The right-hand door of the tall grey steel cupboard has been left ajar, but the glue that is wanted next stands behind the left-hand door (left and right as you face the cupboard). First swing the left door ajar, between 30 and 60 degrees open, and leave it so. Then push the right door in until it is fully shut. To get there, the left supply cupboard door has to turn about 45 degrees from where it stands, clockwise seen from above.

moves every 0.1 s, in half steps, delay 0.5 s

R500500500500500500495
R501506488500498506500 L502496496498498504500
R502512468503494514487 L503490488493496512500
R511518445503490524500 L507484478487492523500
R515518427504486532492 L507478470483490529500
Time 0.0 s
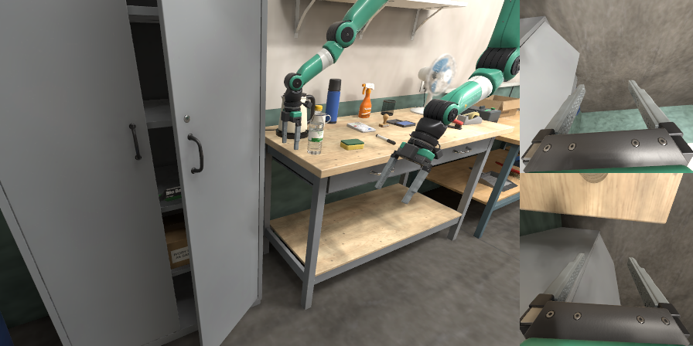C526 R529598521500600500545500411080e571494532 L590597418457588478545500411080e663513455

R524512419500484536500 L508472466482488533500
R530502416496482536492 L510468463480488535500
R538490420492482536500 L512468463480488535500
R544480422488482537492 L512468461478488533500
R550470426484482535500 L514468459477488531500
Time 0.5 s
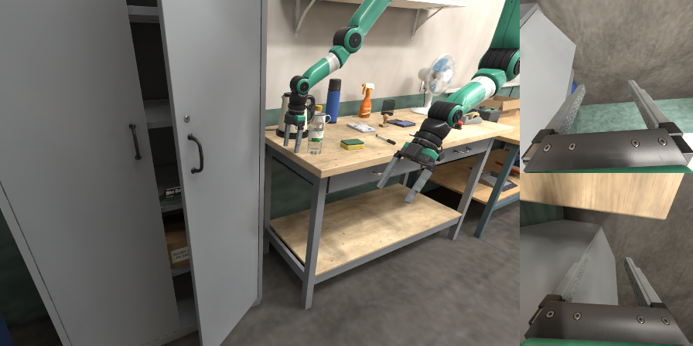C526 R530601514490599501549506413060e577498530 L590595415450582472548500412080e666513457

R557460431480480533493 L514464459475488531500
R559452439477480529500 L516464459477492529500
R560446447477482525500 L514468463481500525500
R560442451475482521492 L511470469487506521500
R566432455473482521500 L507472476495512516500
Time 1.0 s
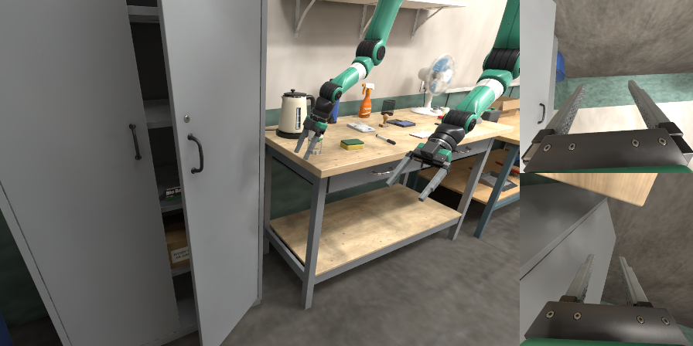C526 R538599495462592494557518420043e600509530 L593588406434561455556500417080e672512461

R572424459471480519492 L507478482502516510500
R574416464469478518500 L507486486510522500500
R573412470469478516492 L510494490514524489500
R573408476469478514500 L510498490513524477500
R573406480469478512495 L512500491509522472500
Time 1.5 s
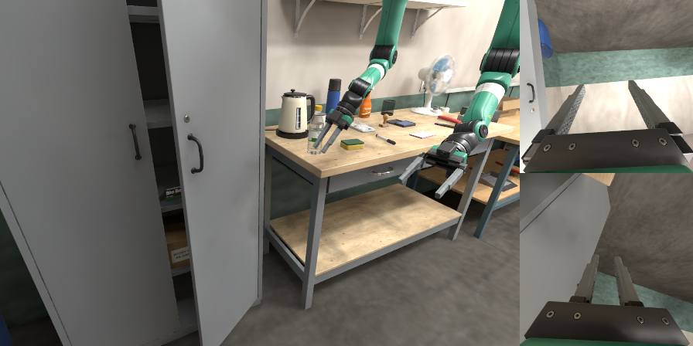C526 R554585481445578470565517426028e620513545 L596580398424538447557500418080e670512462

R571404485470478507500 L510500492505516472500
R566406491472480505495 L510502494503512476500
R556418493476482503500
R542436496480486503500
R524462499 L500500500500500498500
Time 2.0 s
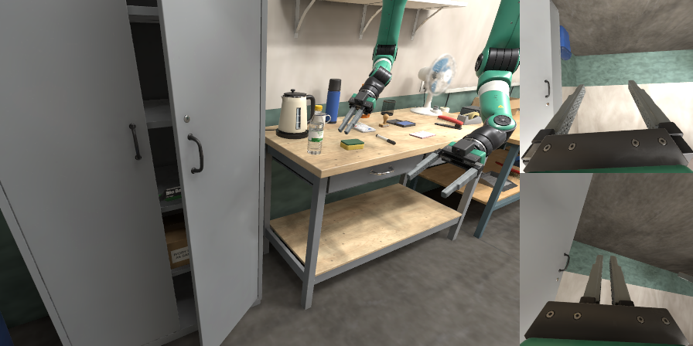C526 R571564474444560443575509435004e626510564 L597578395420548465542503409080e667512462

R510484500494496500500
hold
hold
hold
B501501498
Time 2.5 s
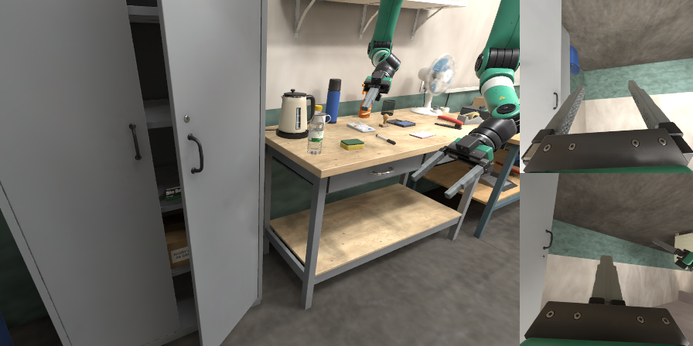C526 R582548473450548428582501443000e625506576 L599578394424557470537500407080e667513461

B503505493
B506510487
B510516480
B513521473
B516525466
B519529459
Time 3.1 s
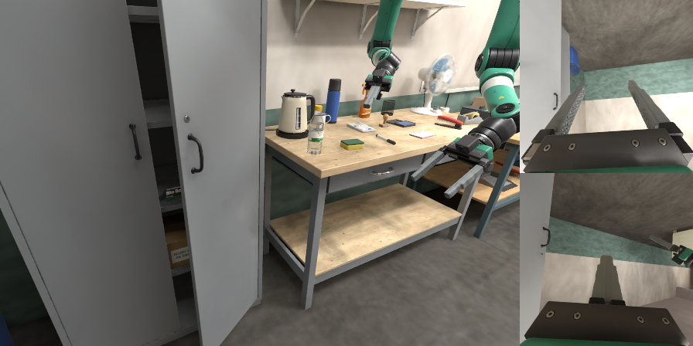C526 R583547473451547427583500444000e626505576 L598578394424557470537500407080e666513461

B523534453
B526538448
B528542443
B531545437
B533549432
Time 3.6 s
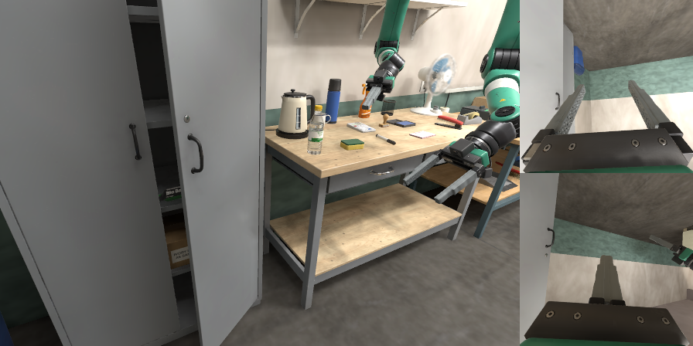C526 R580547468445547431578500437000e631505568 L589578387422557476529500404080e662513449

B536552429
B538554425
B540556422
B541557419
B542559417
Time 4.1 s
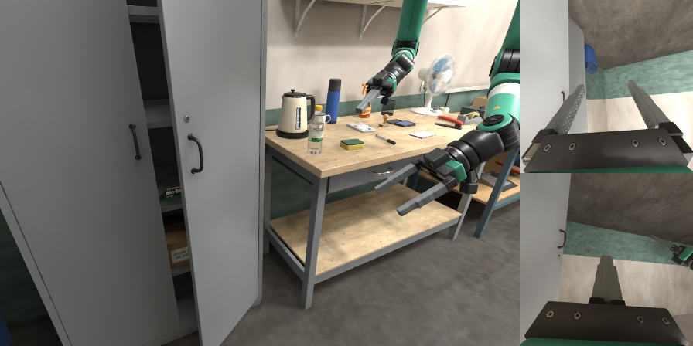C526 R571547456432547443564500423000e640505544 L563578376419557492510500400080e647513421

B543560415
B543561415
B543561414
B544561414
B544561415
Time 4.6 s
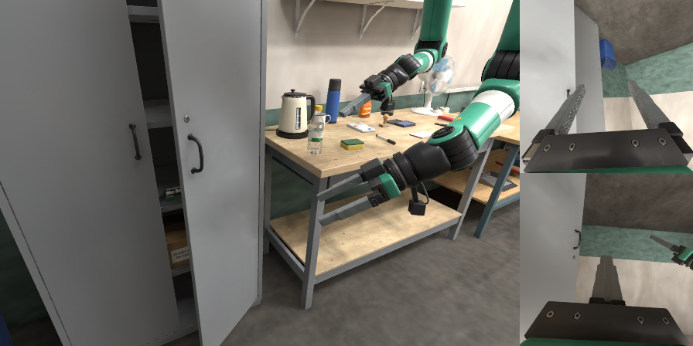C526 R551547442418547467537500407000e644505500 L520578368420557517479500402080e610513382

B543560416
B541559418
B540557420
B539555423
B537552427
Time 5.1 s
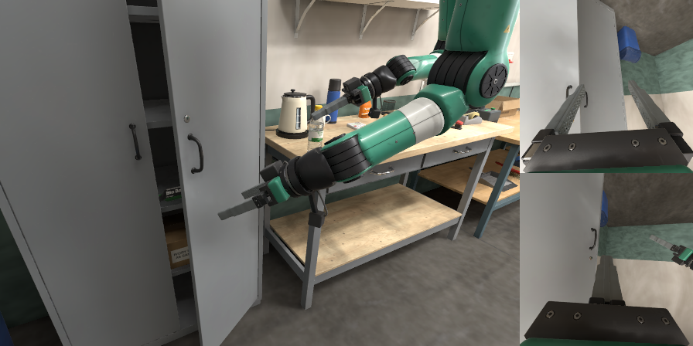C526 R531547435412547492509500400000e638505468 L480578372428557539452500412080e575513363

B534550431
B532547435
B530544439
B527540445
B524536450
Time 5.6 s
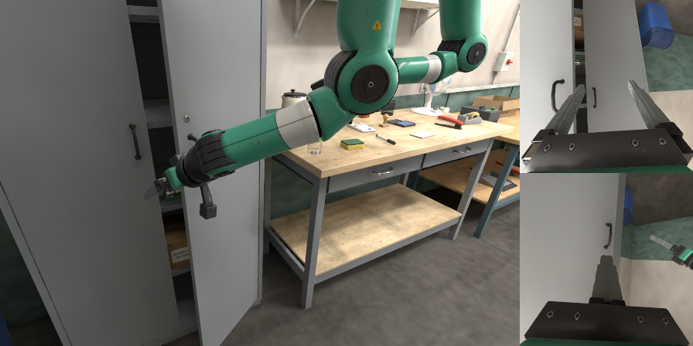C526 R508547434414547518479500402000e620505434 L440578390443557559428500431080e529513352

B521532456
B518527462
B514523469
B511518476
B508513483
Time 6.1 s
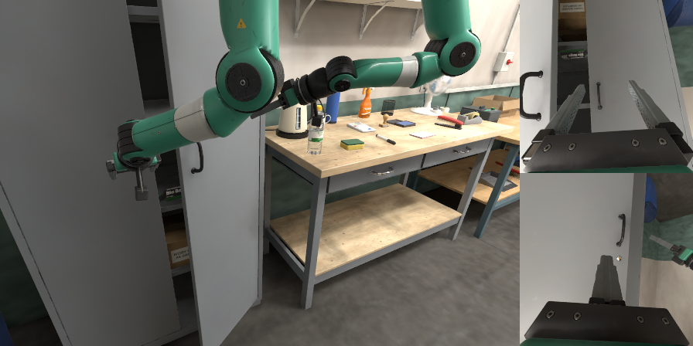C526 R490547438420547538457500410000e599505411 L414578411458557571414500449080e491513354

B505508489
hold
hold
hold
hold
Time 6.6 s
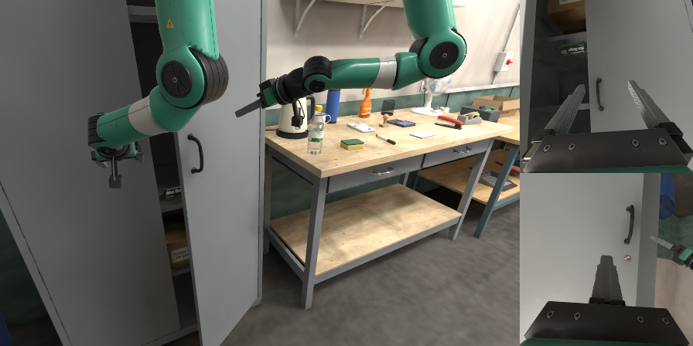C526 R481547442426547548445500417000e585505401 L402578426469557576408500462080e469513359

L500500504500500500494
L501502524498502500500
L498504550496502498485
L498508582494504498500
L495510602492506496490
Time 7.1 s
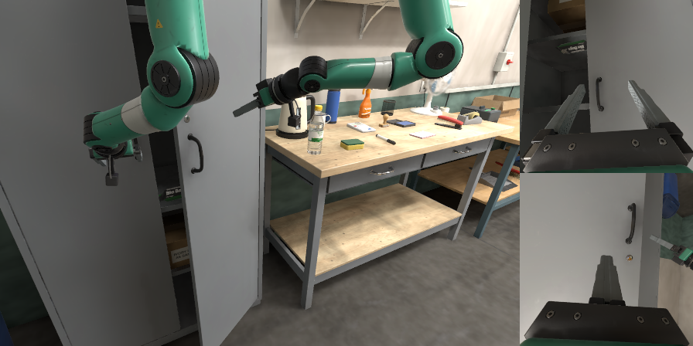C526 R480547443427547549444500417000e584505400 L401578427470557576407500463080e468513359

L491510615492506496500
L487510615492506496494
L487510603492506496500
L486510585492504496500
L487508561
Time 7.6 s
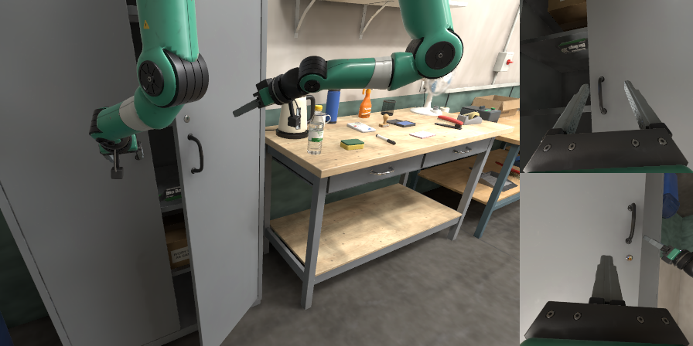C526 R480547443427547550444500417000e584505400 L401579441472560575406500465055e461513363

L488506541
L493504520
L496500508500502500500
L500500502
L500500500500500500460
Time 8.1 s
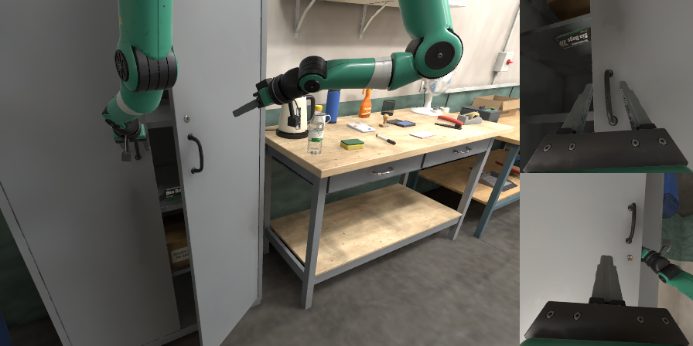C526 R480547443427547550444500417000e584505400 L397582463476565572405500469049e446509379

L500500500500500500460
L500500500500500500460
L500500500500500500460
L500500500500500500470
hold
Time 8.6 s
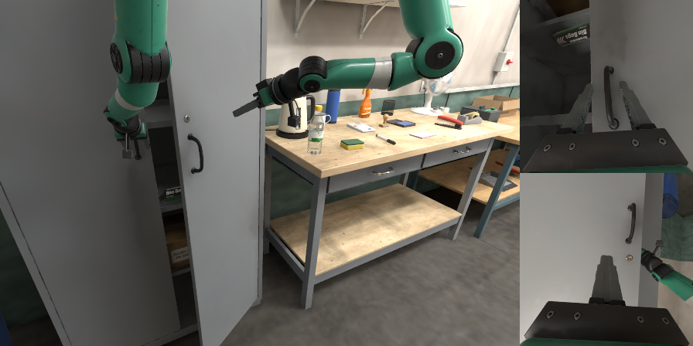C526 R480547443427547549444500417000e584505400 L396582466477565572405500469049e444508382

hold
hold
L506500500
L508500494500502500500
L511500481500504500500
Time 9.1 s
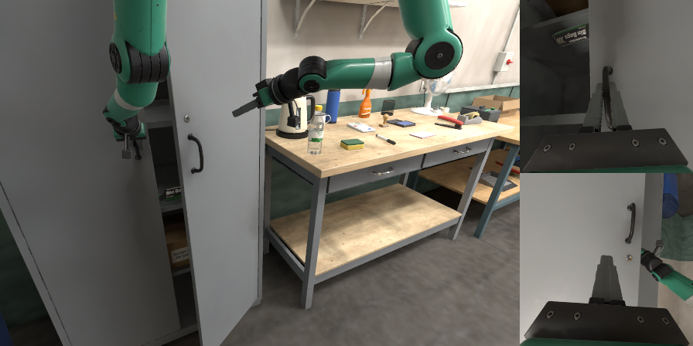C526 R480547443427547549444500417000e584505400 L396582465476565572405500469011e444508382

L516500465500506500500
L522500449500508500500
L527500427500510500500
L528500409500512500500
L525500397500514500500
L521500393500514500500
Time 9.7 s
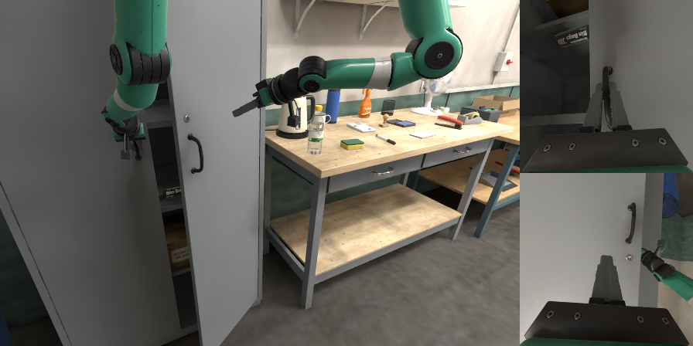C526 R480547443427547549444500417000e584505400 L397582463478565573404500471011e445509380

L515500393500514502500
L509500391500514500500
L501500392498516500500
L497502390498516500500
L489502390498514498500
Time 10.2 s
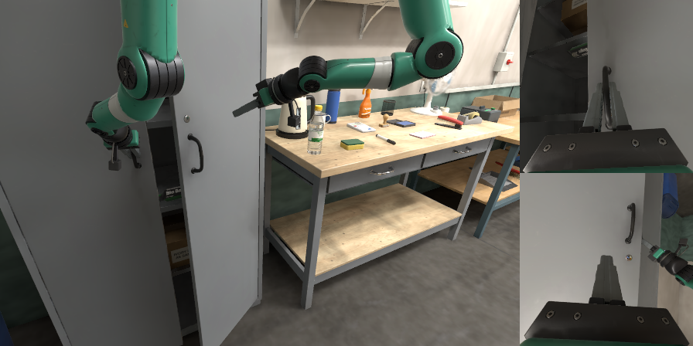C526 R480547442427547549444500417000e584505400 L402582445486565574402500481011e453512369

L485502391498514498500
L479502399498514498500
L478502409498512498500
L478502423498510498500
L479502437498508498500
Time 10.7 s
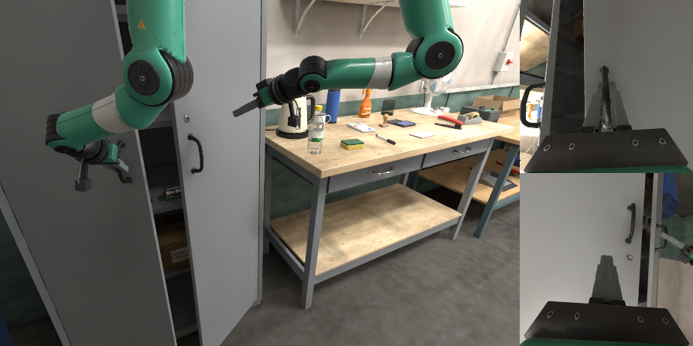C526 R480547443427547549444500417000e584505400 L402582419495565576400499494011e458513363

L486502457
L491502470496502496500
L495502484
hold
L500502498498498498500
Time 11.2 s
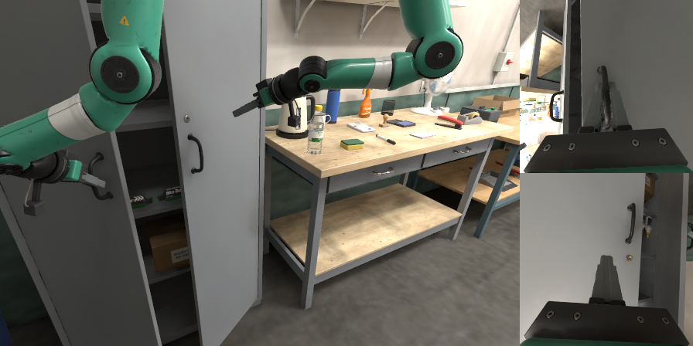C526 R480547443427547549444500417000e584505400 L397582397504564576400499506011e445511358

hold
hold
L500502498498498498525
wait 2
L500500500
R496500502 L500500498500500500508
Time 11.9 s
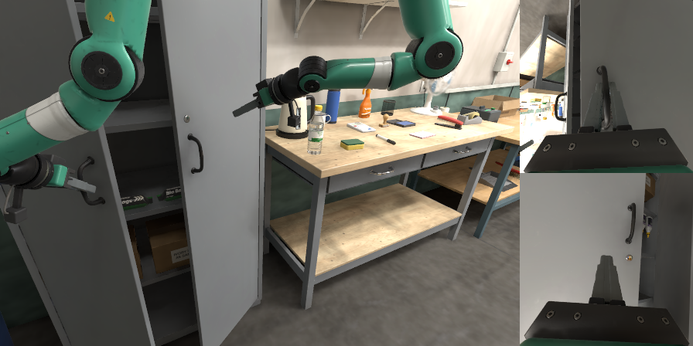C526 R480547443427547549444500417000e584505400 L396582393505565576400499508011e442510357

R481500517 L499498486500498500500
R460500538 L496494468500496500515
R439498557 L494490448500492500500
R427498566 L493486434500490500514
R427498562 L493486428500490500500
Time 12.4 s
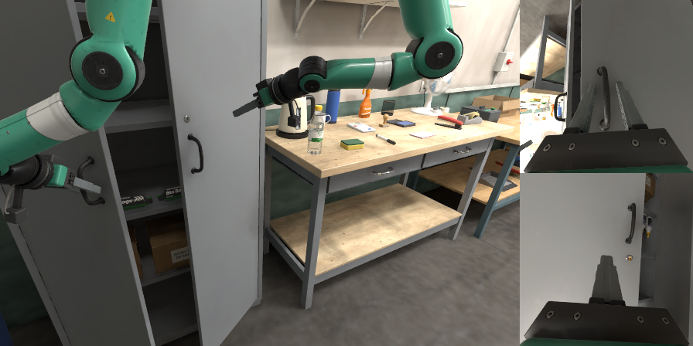C526 R480547443427547549444500417000e584505400 L396582393505565575400500507044e442510357

R432498553 L493488430500492500508
R446500541 L495490440500492500500
R457500532 L496492456
R465500526502502500500 L499494474498496498500
R465498524502506500500
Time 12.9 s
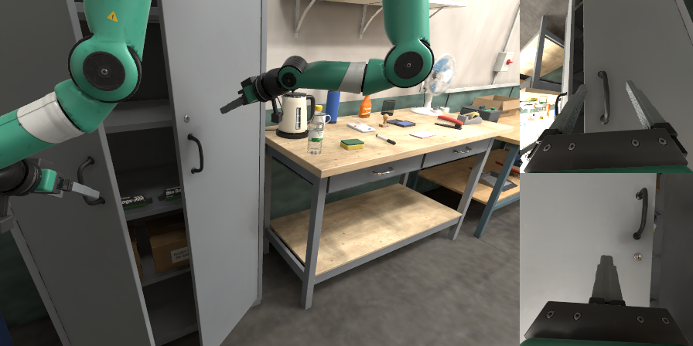C526 R467547455427547549444500417000e567511399 L395580381500565576400500501072e442510353

R459498528500508500500
R455498532500510500500
R452500538500512500500
R450500542500514500500
R450500546500514500500
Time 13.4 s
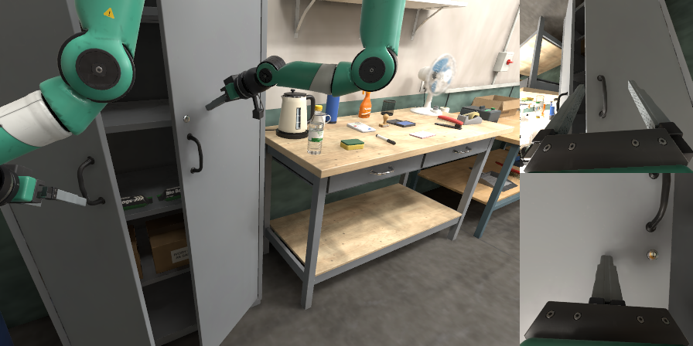C526 R456547462428547551443500418000e556513404 L394578372497566575400500496080e441509350

R452500548500514500500
R454500550500512500500
R458498552500512500500
R462498550500512500500
R468498546500512500500
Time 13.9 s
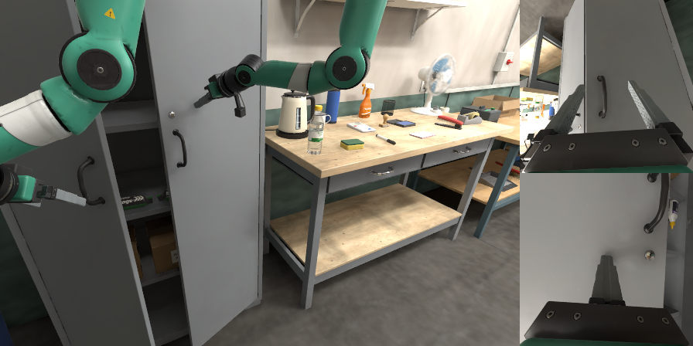C526 R445547471433547557435500424000e542512411 L394578372497566575400500496080e441509350

R474500539500510500500
R480500535500508500500
R483500529498506500500
R487500521498504500500
R493500512
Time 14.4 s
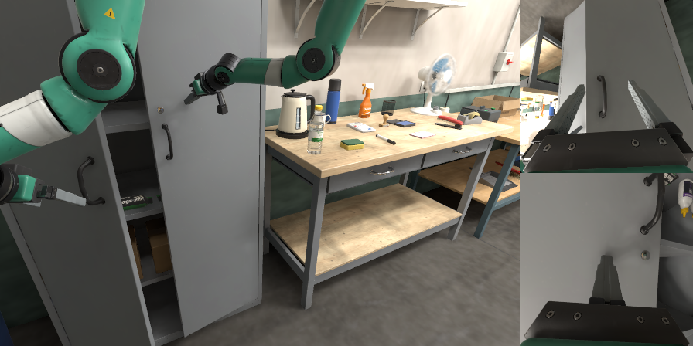C526 R436547482438546563429500430000e530509416 L394578372497566575400500496080e441509350

hold
L498500502
hold
hold
hold
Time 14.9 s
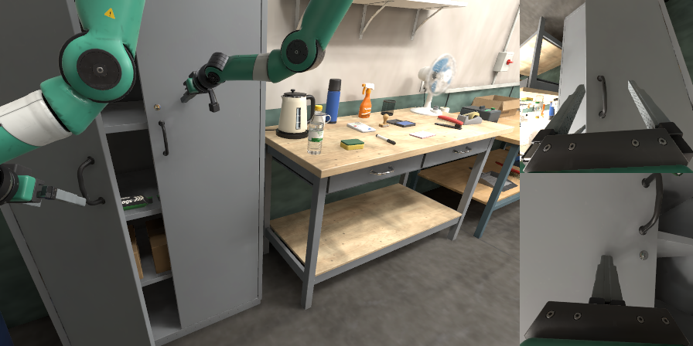C526 R432547488442547566425499434000e522505421 L394578372497566575400500496080e441509350

hold
L498500504
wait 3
R510500492
R527500473500500500539
R548502448
R561502429500500500540
R568500423502500500540
R568500421502500500540
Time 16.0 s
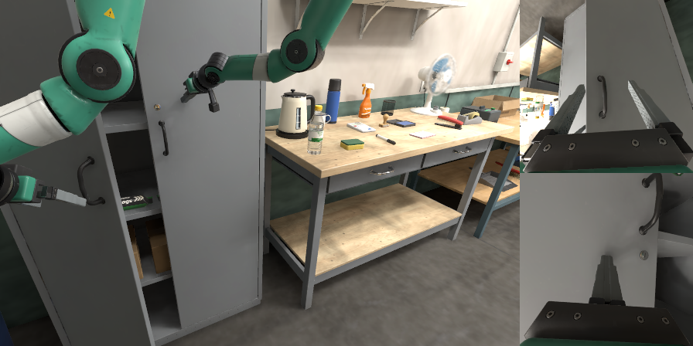C526 R432547488442547566425499434000e521505421 L394578372498566575400500496080e441509350

R561500431500500500534
R549500446500500500500
R531500469
hold
R502500498
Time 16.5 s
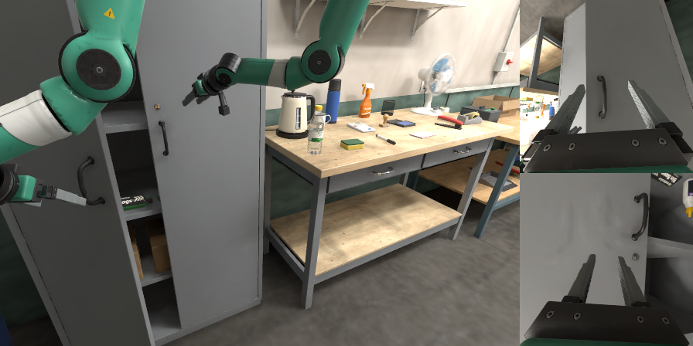C526 R442547477442547566425500434046e534511413 L394578372498566575400500497080e441509350

hold
hold
hold
hold
hold
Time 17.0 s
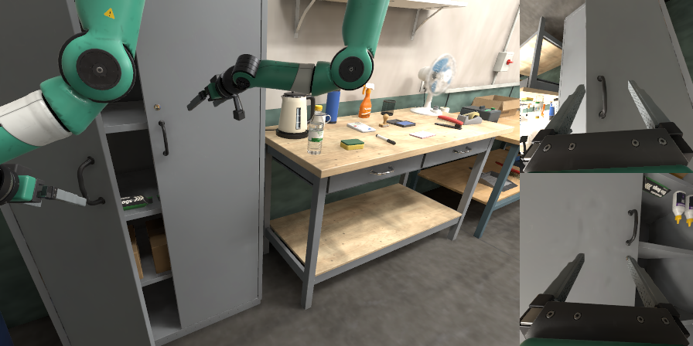C526 R452547466442547567425500434080e546513408 L394578372498566575400500497080e441509350

hold
hold
hold
hold
hold
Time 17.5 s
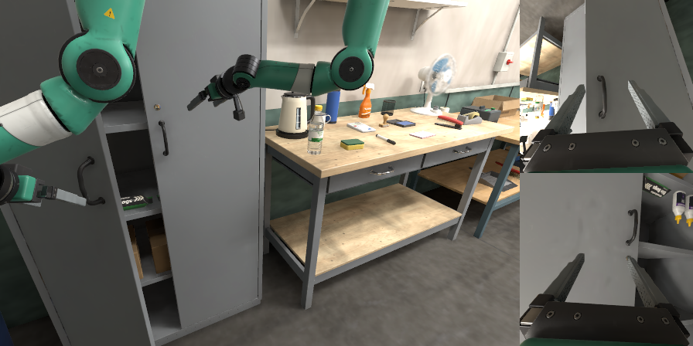C526 R452547466442547567425500434080e546513408 L394578372498566575400500496080e441509350

hold
hold
hold
hold
hold
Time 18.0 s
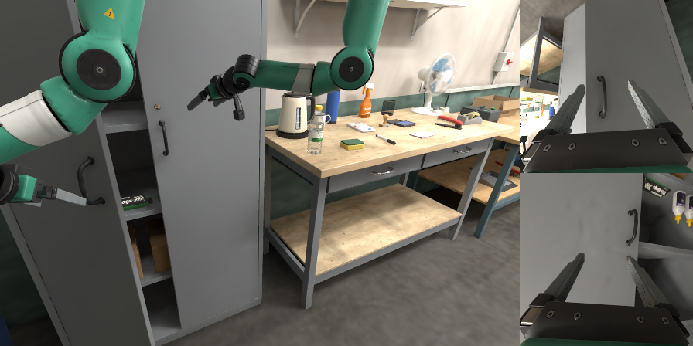C526 R452547466442547567425500434080e546513408 L394578372498566575400500496080e441509350

done
